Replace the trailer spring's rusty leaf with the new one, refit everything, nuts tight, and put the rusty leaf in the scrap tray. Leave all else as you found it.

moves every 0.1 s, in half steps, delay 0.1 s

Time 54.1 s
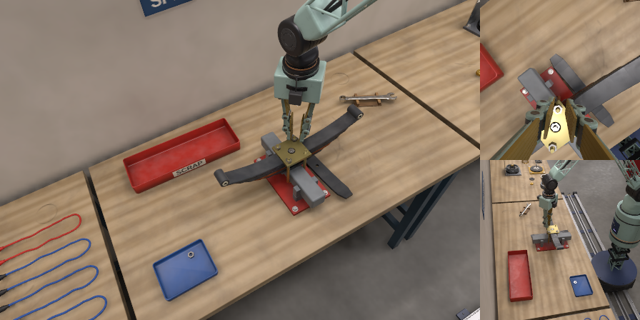C553 R523697419500600500596500470024e576531351

R477500491
R495502536
R512502560
R522502549
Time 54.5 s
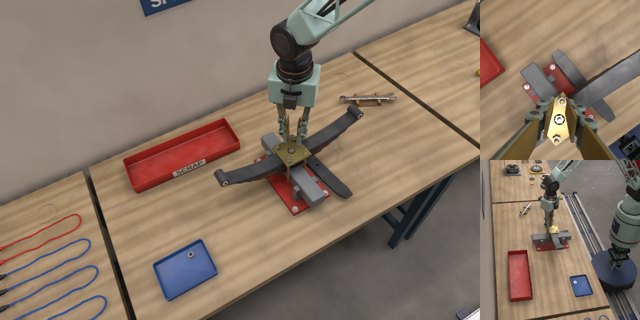C553 R523697422502600499595498470024e575533354

R520502513
R507500465
R488500440
R480500453
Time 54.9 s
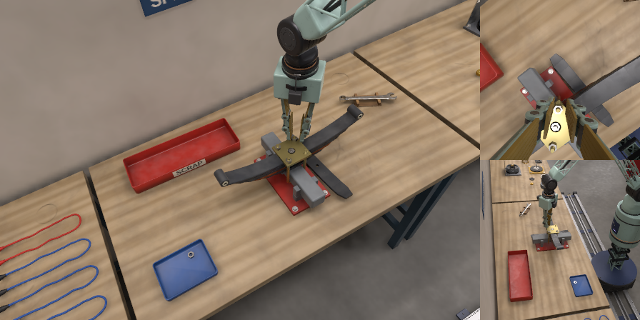C553 R523697419500600501596501470024e576531351

R479500489
R493500535
R512500560
R522500549
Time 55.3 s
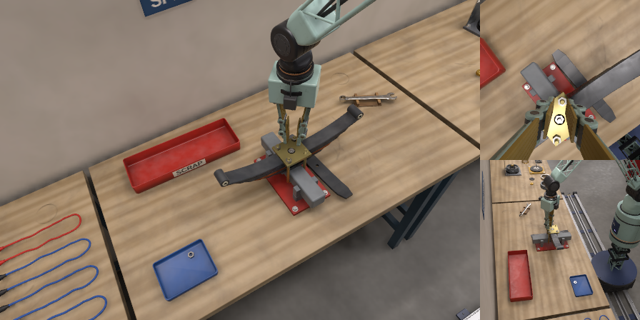C553 R522697422501600500595499470025e575533354

R522502513
R507500465
R488500440
R478500451
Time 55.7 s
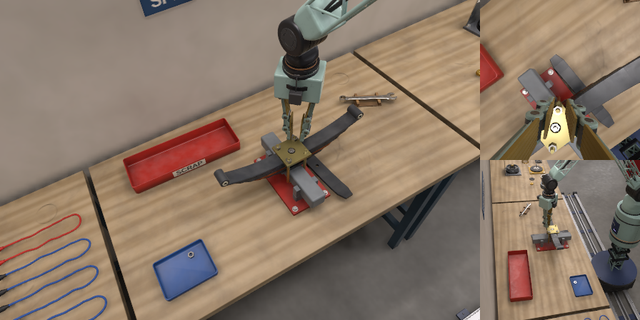C553 R523697419499600501596501470025e576531351

R479500489
R493502537
R512500560
R522500549
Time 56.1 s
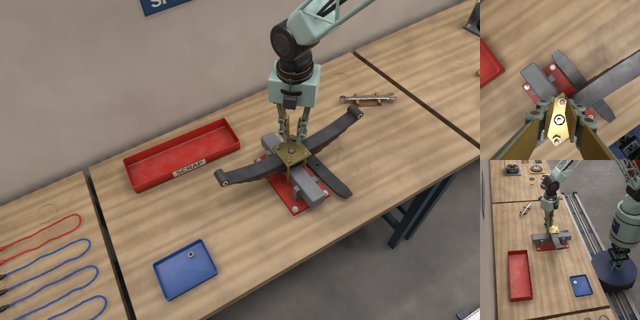C553 R522697423502600500595498470024e575533354

R521502511
R505500464
R488500440
R478500453
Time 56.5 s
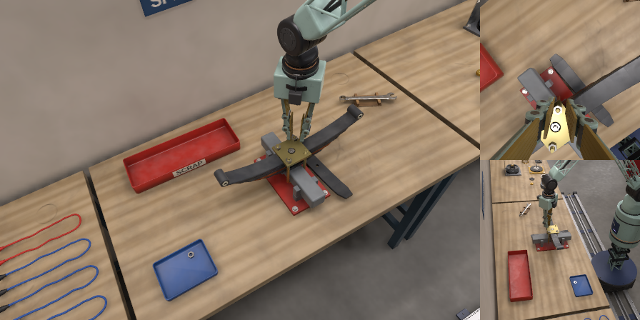C553 R523697419500600500596500471024e576531351

R479500491
R495500536
R514500560
R522500549
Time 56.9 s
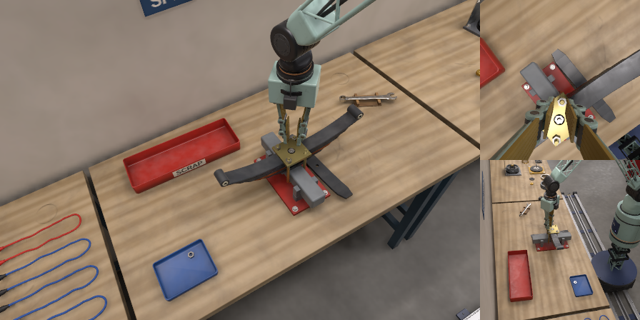C553 R523697423501600500596499470024e575533354

R521500511
R505500462
R486498440
R478498451
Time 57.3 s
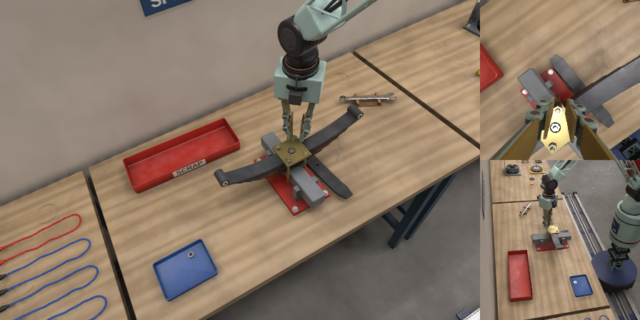C553 R523697419499600501596501470024e576531351

R479500489
R495502538
R512500562
R511500552
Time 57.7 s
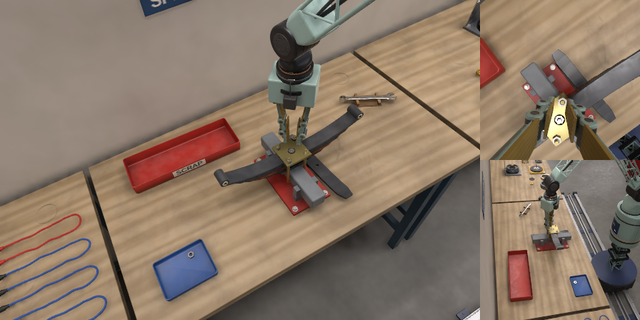C553 R522697422502600499596498470025e575533354

R501502524
hold
hold
hold
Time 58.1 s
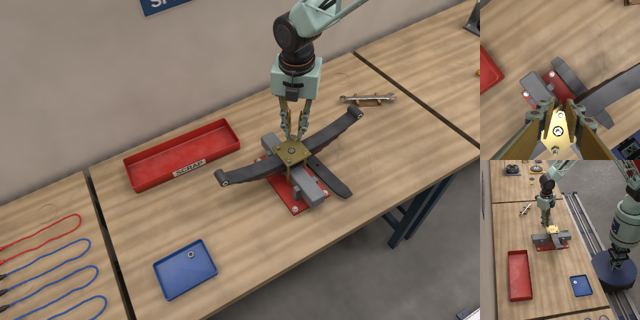C553 R523697425501600500596499471024e576534355

R508500499
R517500490
R507500461
R486500440
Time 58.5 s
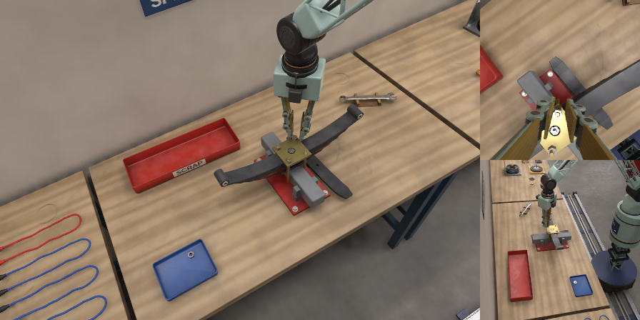C553 R524697422500600500596500471024e577532353

R476498454
R479498493
R493502537
R512502558
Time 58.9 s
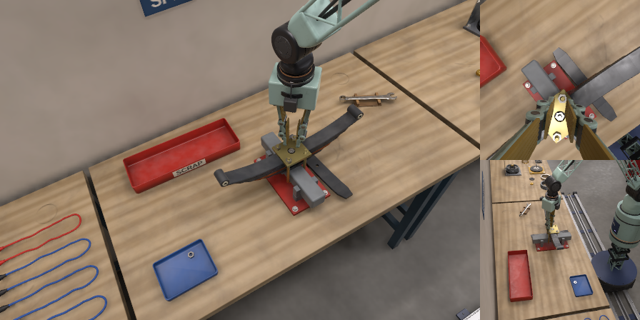C553 R521697419501600501596499471025e575532352

R514500542
R509500505
R501500480
R495500477
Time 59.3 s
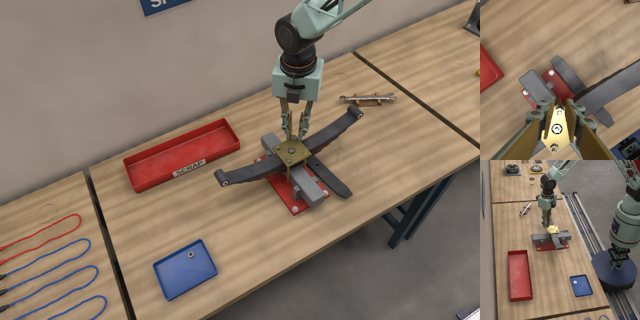C553 R523697423500600500596500471023e576533354

hold
R499498496
hold
hold
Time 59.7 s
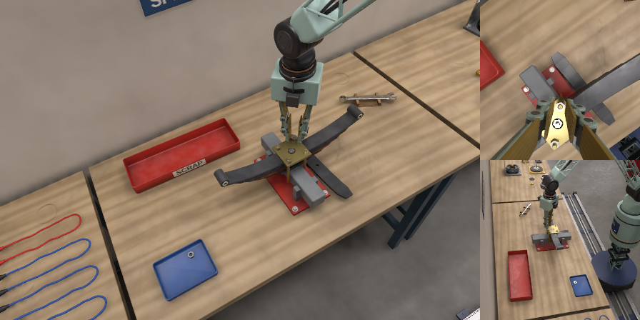C553 R523697421500600500596500471023e576532352

R500498500498472500500
R500496500498444500500
R500496500500434500500
R500496500500438500476
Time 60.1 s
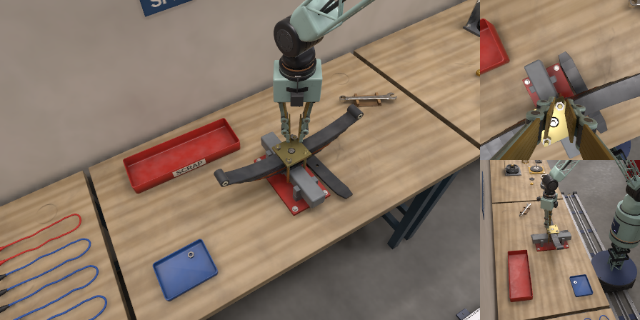C553 R523696421500600500600500503023e576532352

R500498500500462500500
R500500500500486500500
R500500500
hold
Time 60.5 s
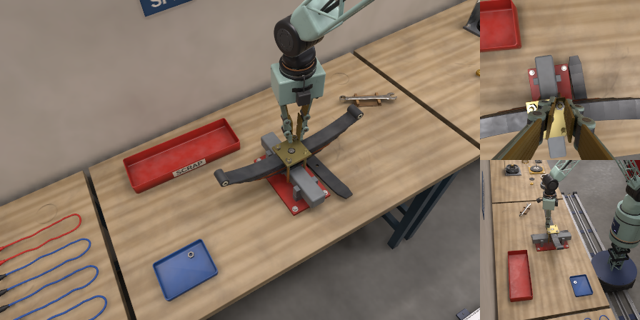C553 R523696421500600500598500521018e576532352

hold
hold
hold
R500498500500468500500
R500496500500434500500
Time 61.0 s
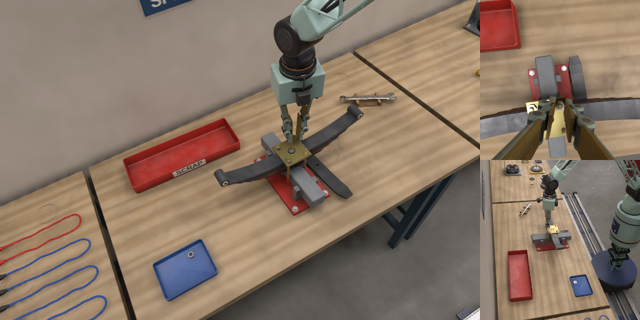C553 R523696421500600500596500530018e576532352

R500496500500420500500
R500498500500420500500
R500498500500436500500
R500498500500466500500
